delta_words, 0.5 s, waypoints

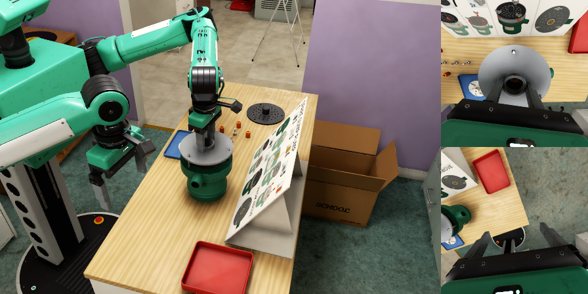R -199 554 560, 1 100 0, -45 0 -89, 110. L -39 679 864, 1 100 0, -46 1 -89, 48. Base. Camera 873, 0 63 78, 100 -1 0

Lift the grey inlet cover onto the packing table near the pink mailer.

R right 0 L up 40 away 6 tipaway 0 close 10 B500500500
